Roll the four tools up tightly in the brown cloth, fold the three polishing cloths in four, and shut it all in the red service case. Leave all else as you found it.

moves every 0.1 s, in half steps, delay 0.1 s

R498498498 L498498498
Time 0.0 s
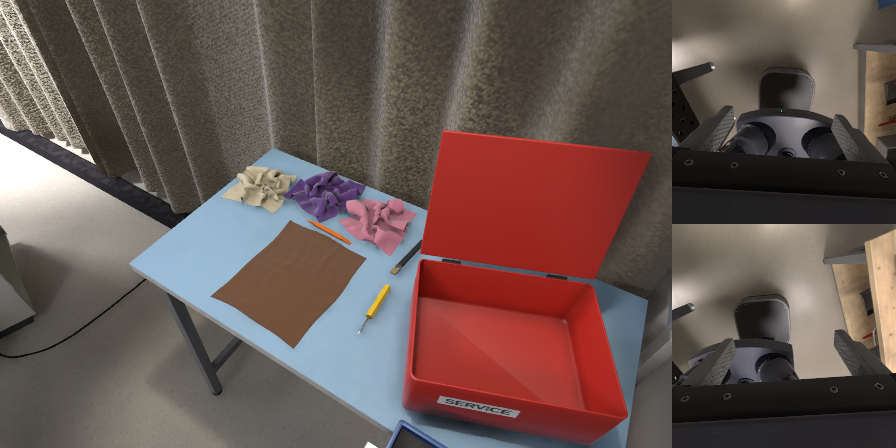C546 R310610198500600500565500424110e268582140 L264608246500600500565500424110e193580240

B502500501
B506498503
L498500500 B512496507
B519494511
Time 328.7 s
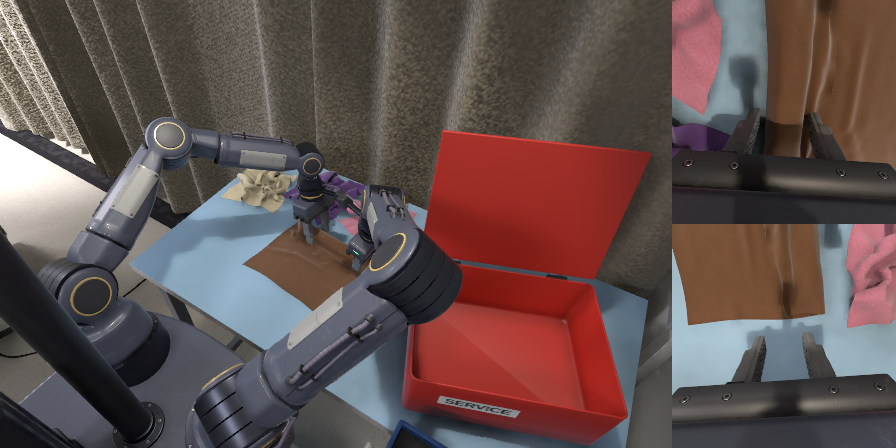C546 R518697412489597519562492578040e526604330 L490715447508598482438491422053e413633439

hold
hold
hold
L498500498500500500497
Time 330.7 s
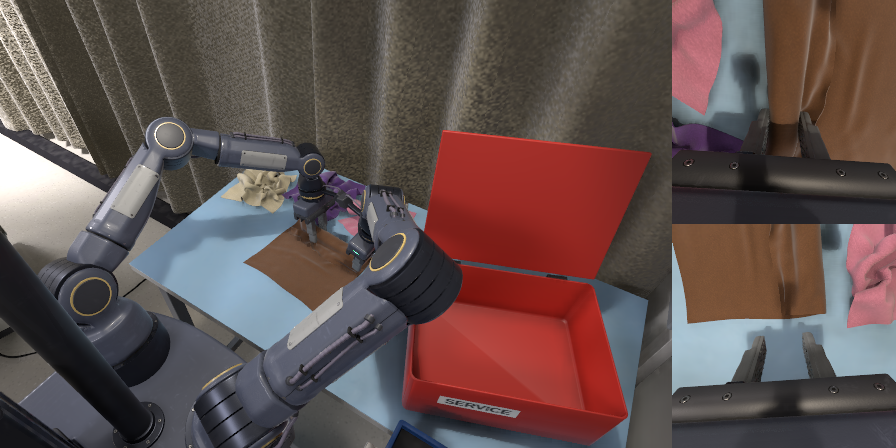C546 R518697412489597519562492578040e526604330 L491715447508598483438491422030e414633438

L498498500500500498497
hold
L498498498500500500500
hold
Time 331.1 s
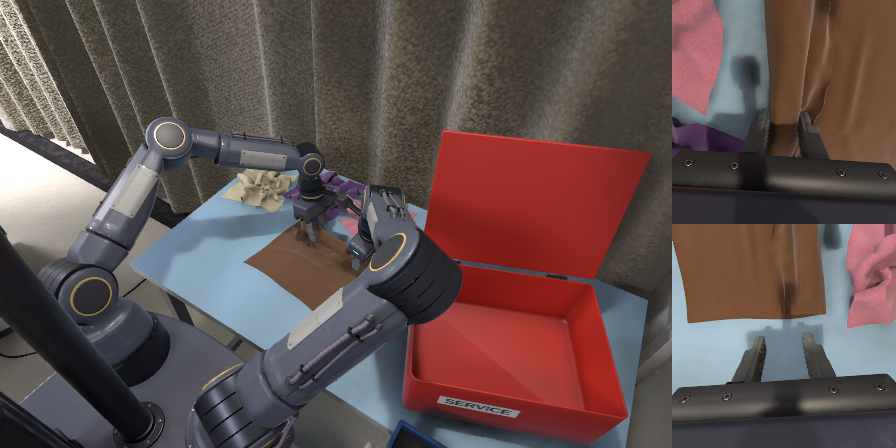C546 R518697412489597519562492578040e526604330 L491715447509598483438492422030e413633438

hold
hold
hold
hold
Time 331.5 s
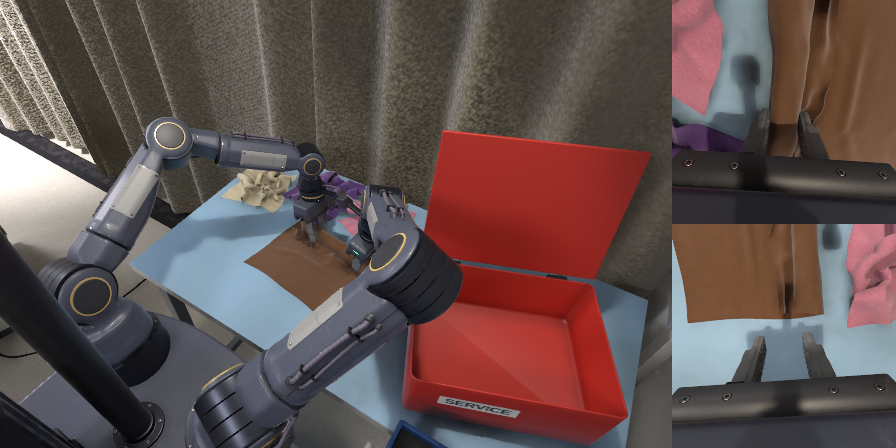C546 R518697412489597519562492578040e526604330 L491715447508598483438492422030e413633438

hold
hold
hold
hold
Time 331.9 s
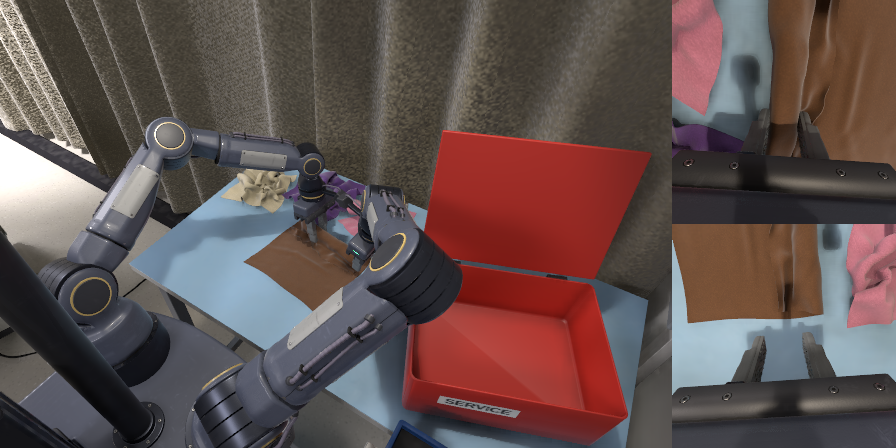C546 R518697412489597519562492578040e526604330 L491715447508598483438492422030e413633438

hold
hold
hold
hold
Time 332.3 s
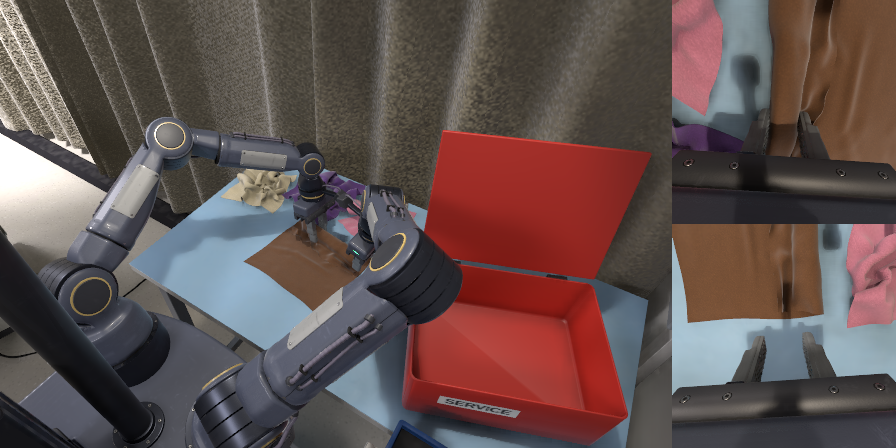C546 R518697412489597519562492578040e526604330 L491715447508598483438492422030e413633438

hold
hold
hold
hold
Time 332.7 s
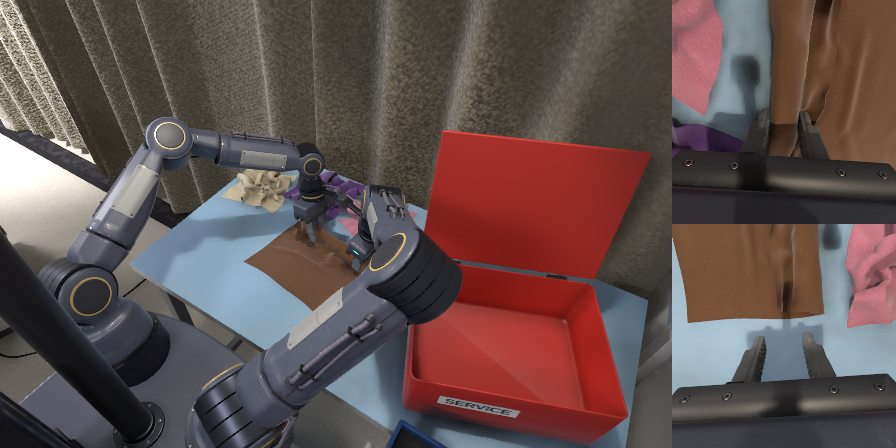C546 R518697412489597519562492578040e526604330 L491715447508598483438492422030e413633438

hold
hold
hold
hold
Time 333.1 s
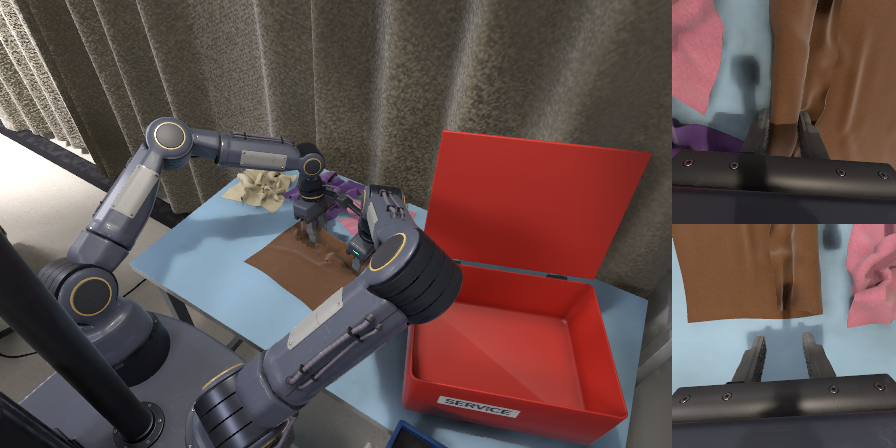C546 R518697412489597519562492578040e526604330 L491715447508598483438492422030e413633438

hold
hold
hold
hold
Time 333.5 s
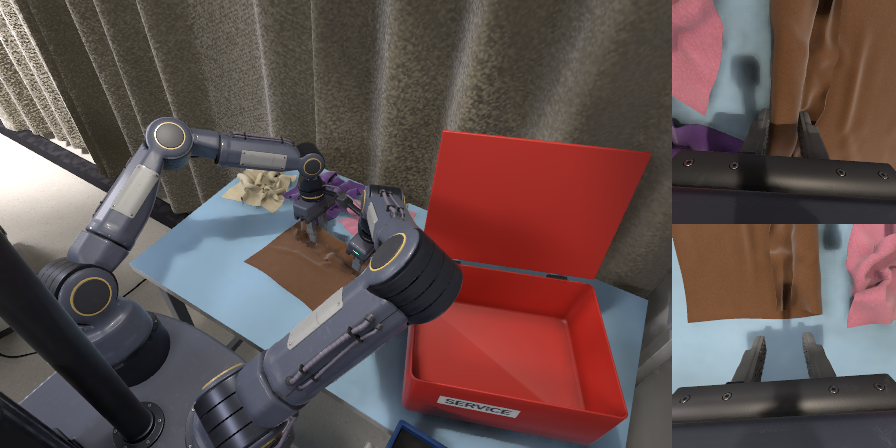C546 R518697412489597519562492578040e526604330 L491715447508598483438492422030e413633438

hold
hold
hold
hold
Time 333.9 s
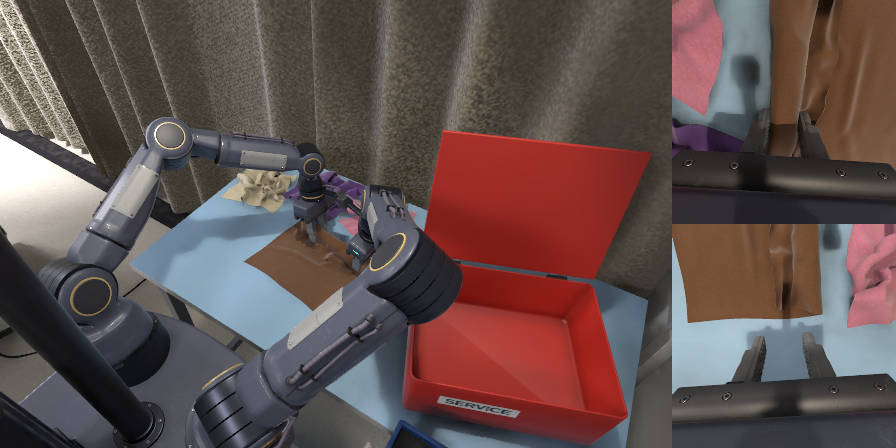C546 R518697412489597519562492578040e526604330 L491715447508598483438492422030e413633438

hold
hold
hold
hold
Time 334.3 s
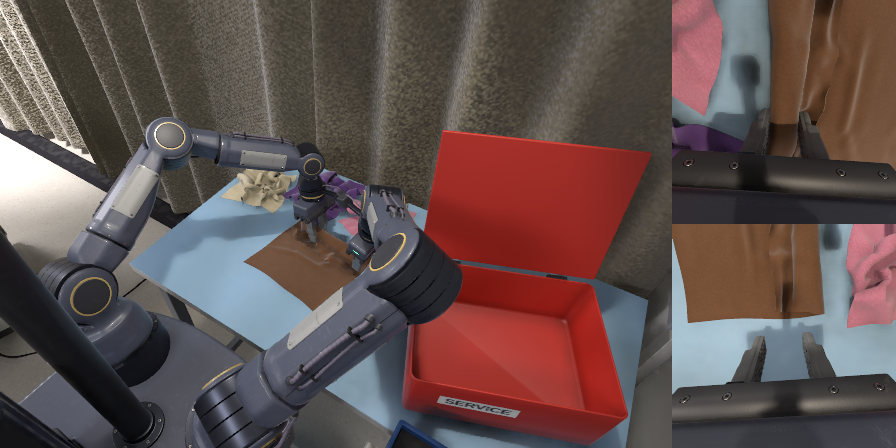C546 R518697412489597519562492578040e526604330 L491715447508598483438492422030e413633438

hold
hold
hold
hold
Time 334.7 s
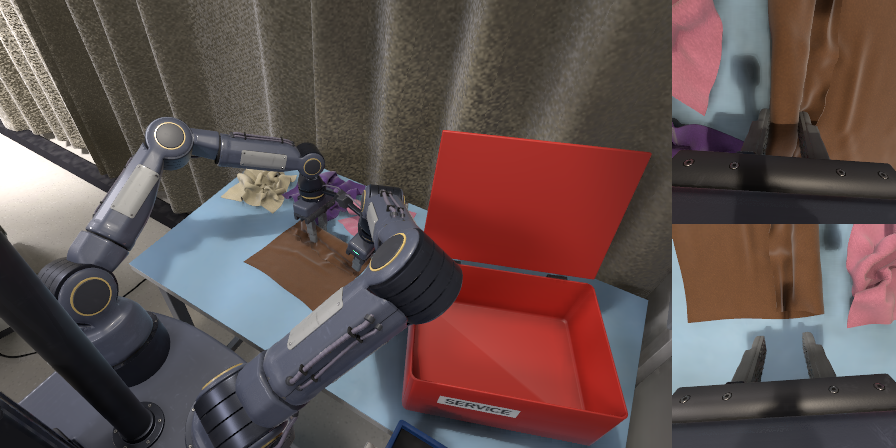C546 R518697412489597519562492578040e526604330 L491715447508598483438492422030e413633438

hold
hold
hold
hold
hold
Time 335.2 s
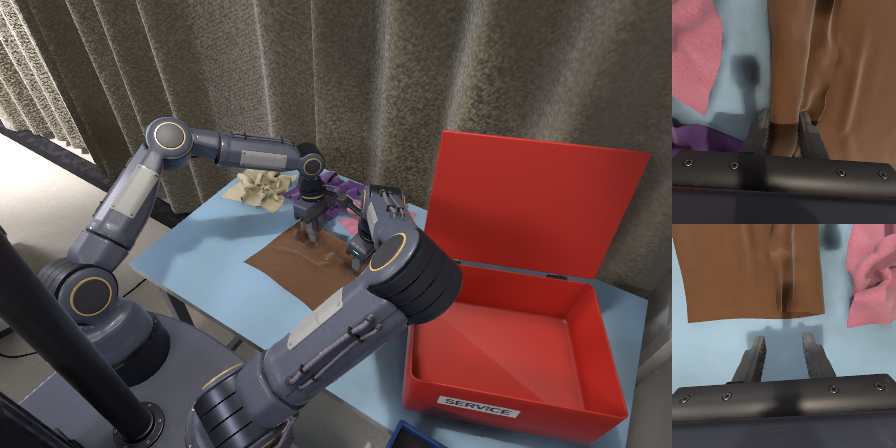C546 R518697412489597519562492578040e526604330 L491715447508598483438492422030e413633438

hold
hold
hold
hold
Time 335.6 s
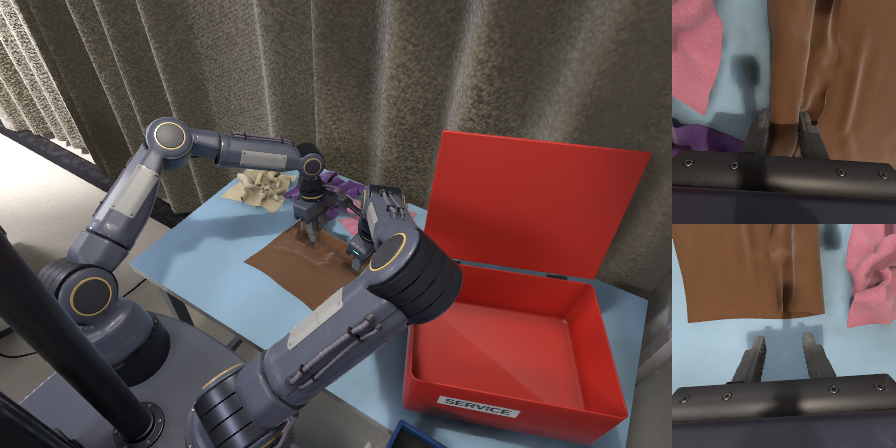C546 R518697412489597519562492578040e526604330 L491715447508598483438492422030e413633438

hold
hold
hold
hold
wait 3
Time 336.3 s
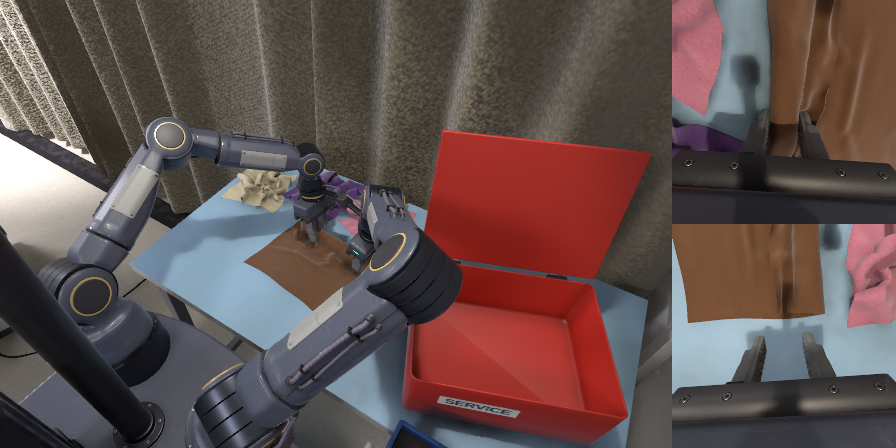C546 R518697412489597519562492578040e526604330 L491715447508598483438492422030e413633438

hold
hold
R495498505502500500504 L498498498502500498500
R490496512502500502509 L498498498504500497500
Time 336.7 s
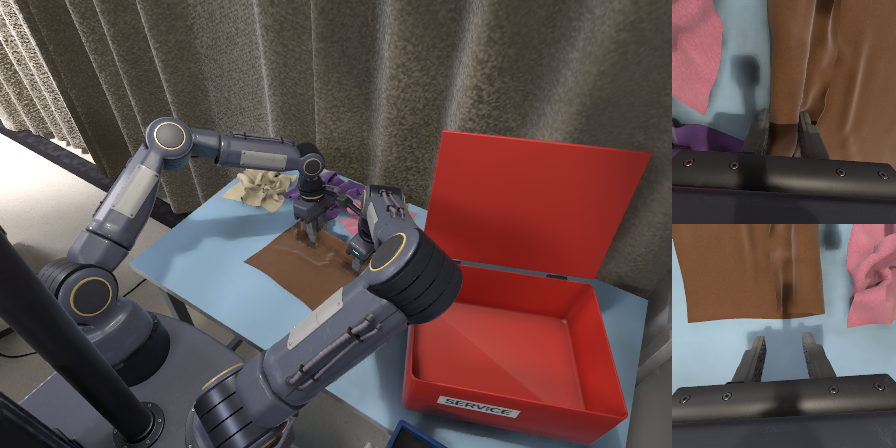C546 R518697412489597519562492578040e526604330 L491715447508598483438492422030e413633438

R484494525503500504500 L498498500507500495500
R478492536503498504500 L500498500510500490500
R469490546503498506500 L498498498514500487500
R466490551501500508500 L497496496516500487500
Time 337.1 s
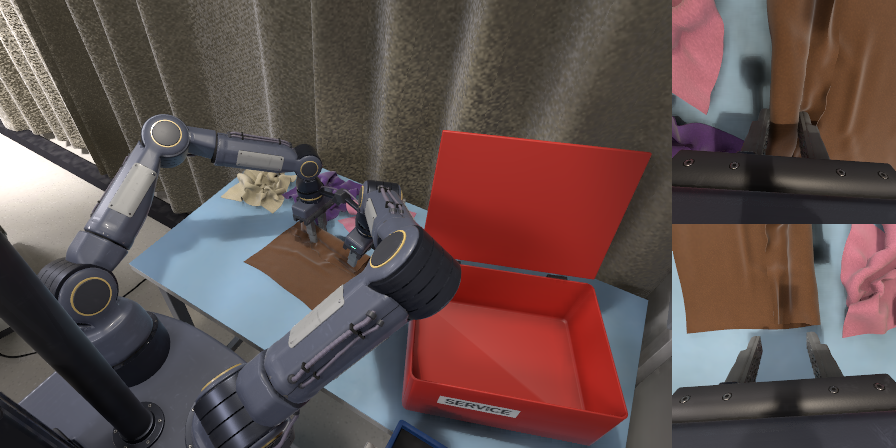C546 R515696418486597521562492578049e526607335 L491715447513598489438499422030e410630438

R467492546499500508500 L497494496518500485500
R471496542497500507500 L498494498519500482500
R471500533495500507500 L496494499521500482500
R475504529493500507500 L498494498522500484500
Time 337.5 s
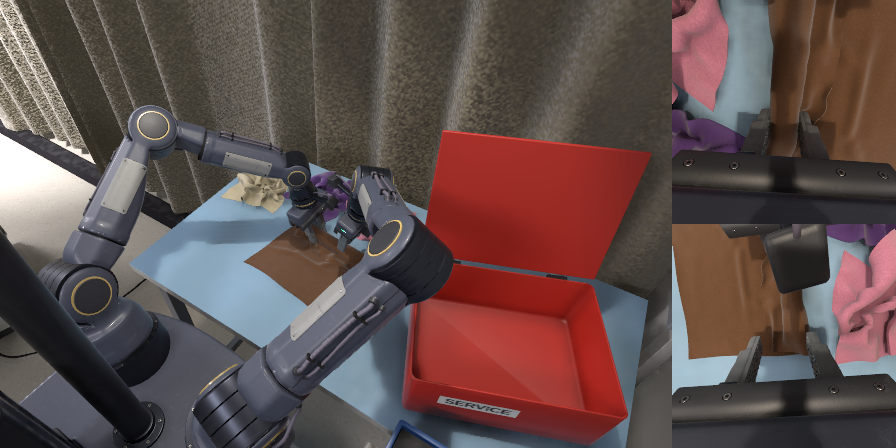C546 R509695427481596520562496578049e525610343 L490715447524597501438516423030e406623436

R480506524491500508500 L500492498522500484500
R481506522490500510500 L500492498523500482500
R485504519488500510500 L498492498523500482500
R485504517488500510500 L497492496521500482500
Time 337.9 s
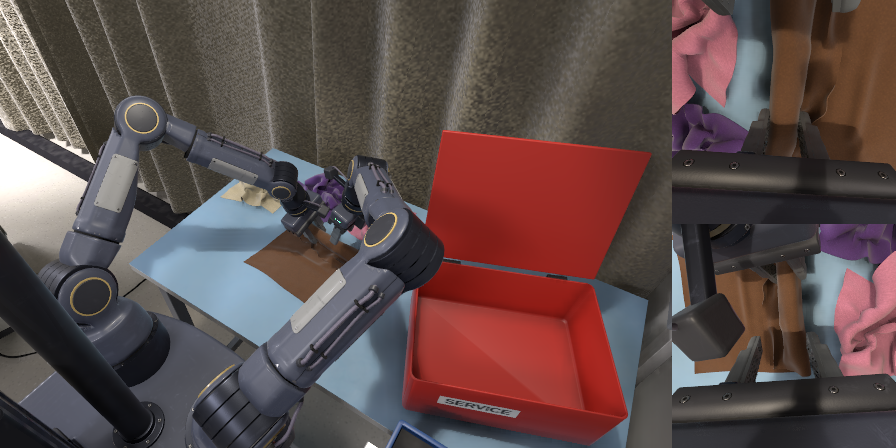C546 R505697432475596513562506578049e525616351 L490714447535592517442536427030e405615431

R486506515488500510500 L497492496521500482500e514464465
R488506514488500510500 L497492496521500482500e522466462
R490506514488500510500 L497494496522500484500e521474468
R492506512486500511500 L495494497522500484500
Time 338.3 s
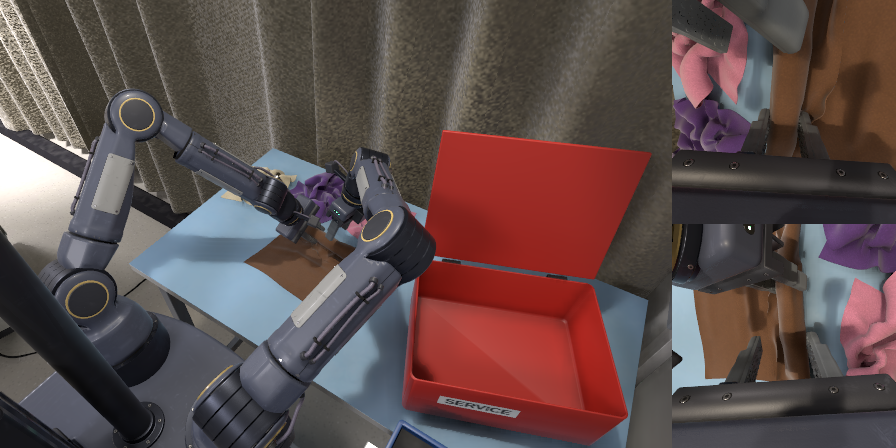C546 R502698436468595504561518577049e524622358 L490713447546583530447553434030e408607424

R492508510486500511500 L495496497521500482500
R492508510486500511500 L498494498521500480500
R493508507488500510500 L500492498521500482500
R495506505488500510500 L500492498521500482500
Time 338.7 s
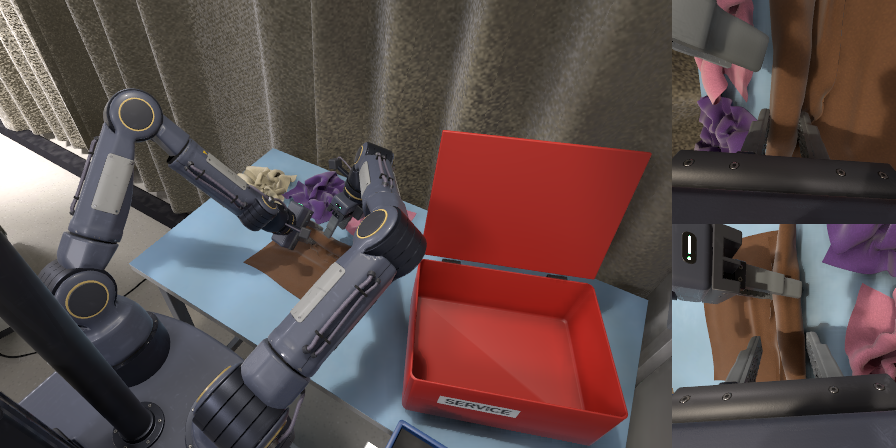C546 R501700438461592494559530575049e523629365 L490712446555572542454568443030e405612429

R495506505488500510500 L499492496523500482500
R495508505489500508500 L500494498521500482500
R494506503491500508500 L499494496520500484500
R494504501493500507500 L498496498516500485500
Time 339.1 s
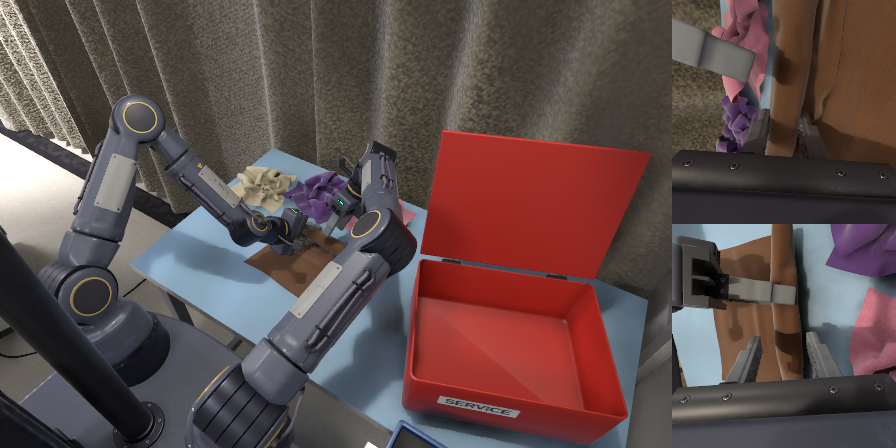C546 R500701439455588487557540572049e521635370 L490711446563558552463581454030e404619435

R496502501495500505500 L499496496512500490500
R498502500496500503500 L500496498509500492500
hold
hold
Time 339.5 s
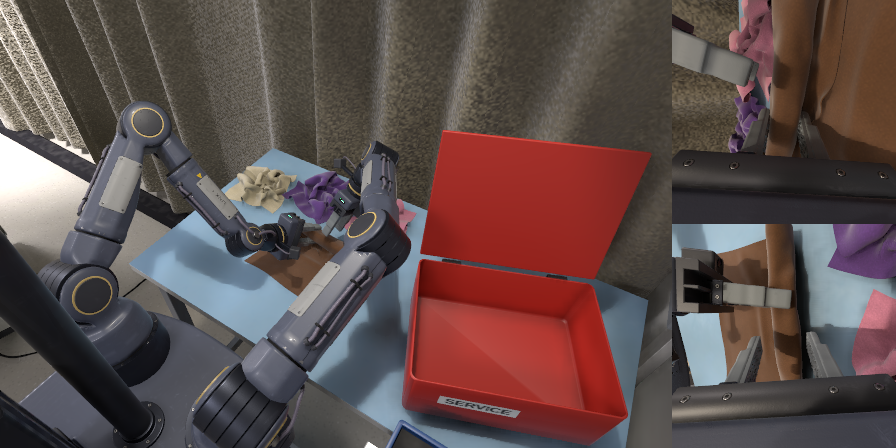C546 R500702440452586484556545570049e520638372 L490710446567549556469587461030e404623437

hold
hold
hold
L500500498
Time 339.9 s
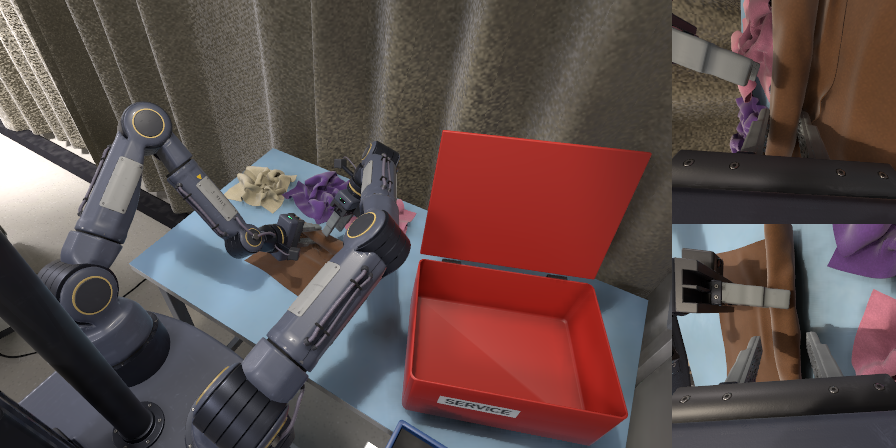C546 R500702440452586484556545570049e520638372 L490710446567549556469587461030e404623437

hold
hold
hold
hold
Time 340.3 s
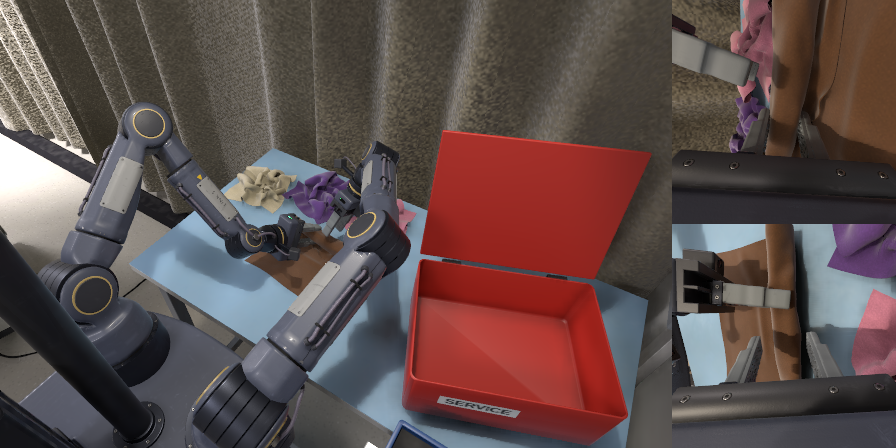C546 R500702440452586484556545570049e520637372 L490711446567549556469587461030e404623437

hold
hold
hold
hold
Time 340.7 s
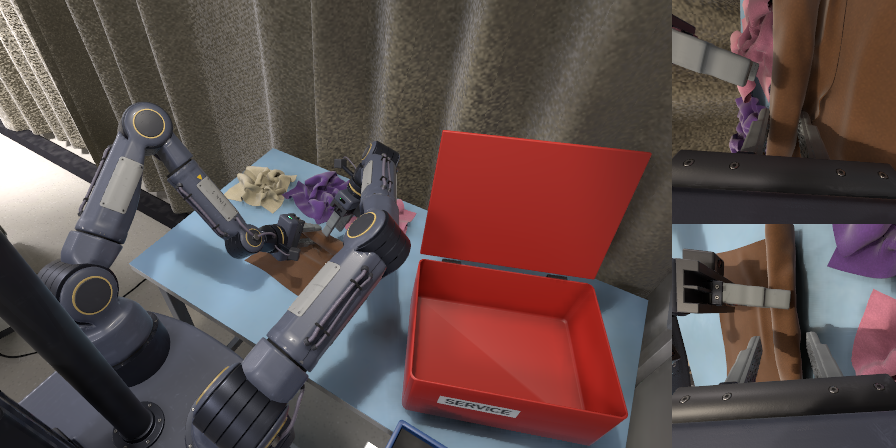C546 R500702440452586484556545570049e520637372 L490711446567549556469587461030e404623437

hold
hold
hold
hold
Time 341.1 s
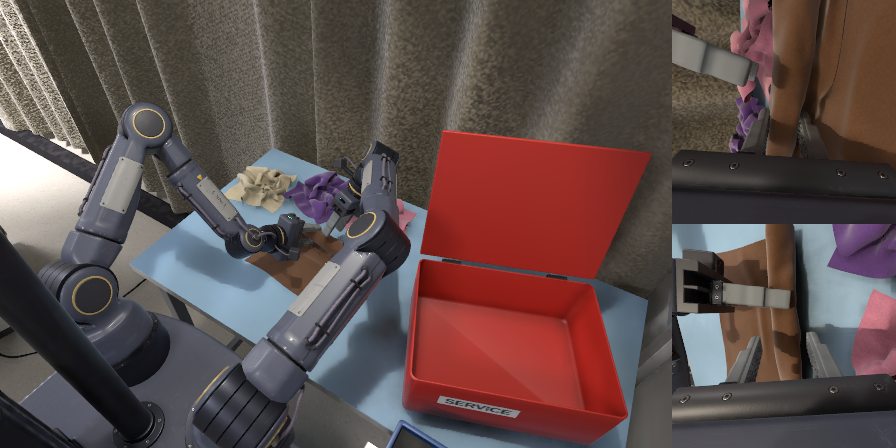C546 R500702440452586484556545570049e520637372 L490711446567549556469587461030e404623437

hold
hold
hold
hold
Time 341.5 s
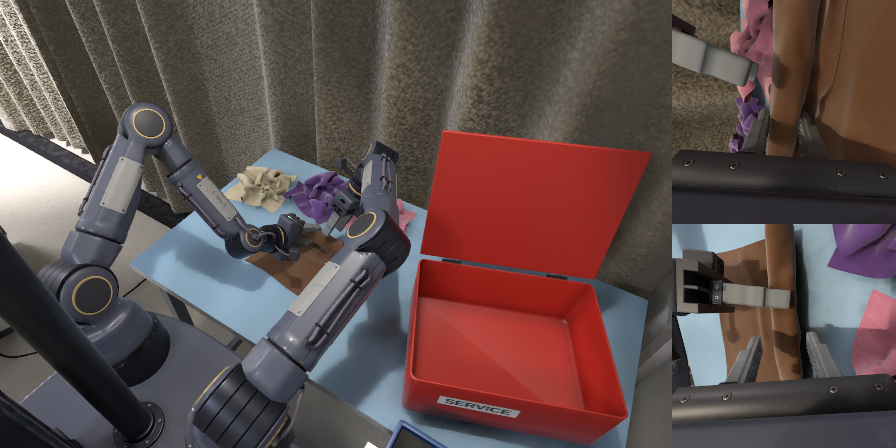C546 R500702440452586484556545570049e520637372 L490711446567549556469587461030e404623437

hold
hold
hold
hold
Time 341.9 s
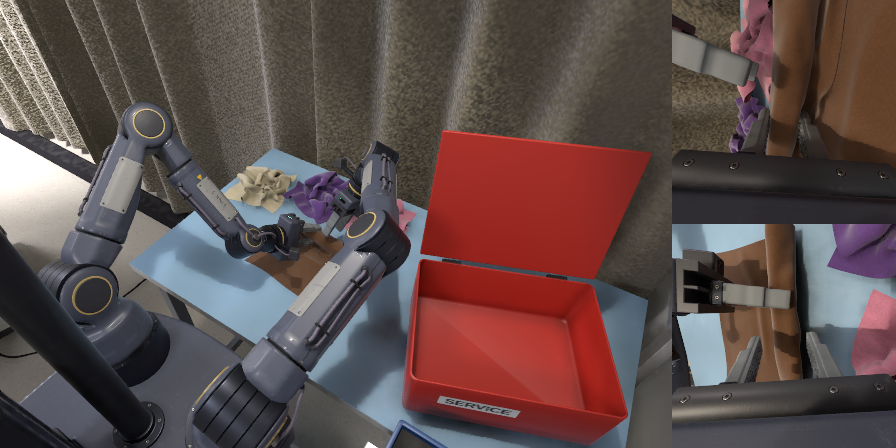C546 R500702440452586484556545570049e520637372 L490711446567549556469587461030e404623437

hold
hold
hold
hold
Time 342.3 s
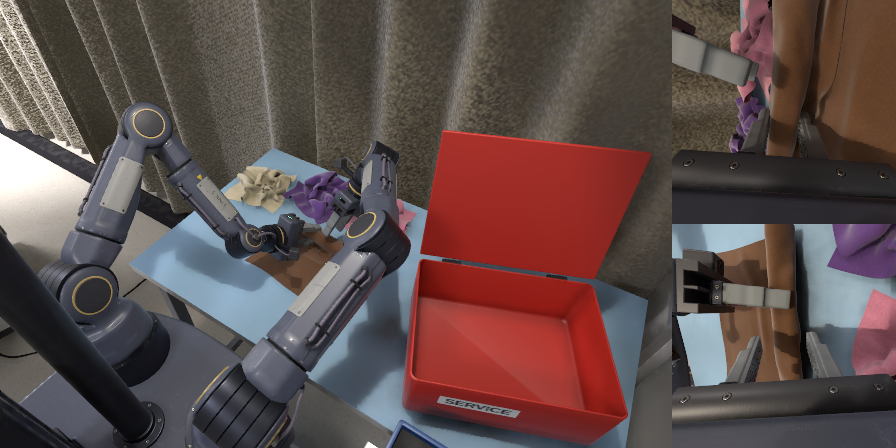C546 R500702440452586484556545570049e520637372 L490711446567549556469587461030e404623437

hold
hold
hold
hold
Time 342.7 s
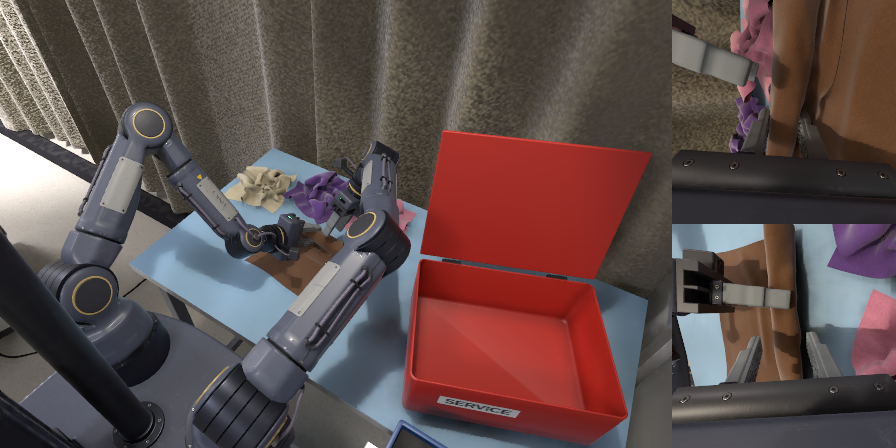C546 R500702440452586484556545570049e520637372 L490711446567549556469587461030e404623437

hold
hold
hold
hold
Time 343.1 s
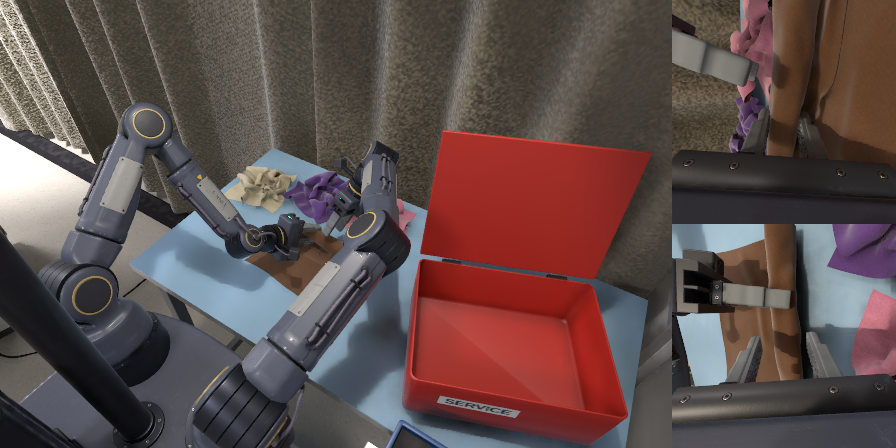C546 R500702440452586484556545570049e520637372 L490711446567549556469587461030e404623437

hold
R495502497
R493508497
R489514496498500500500
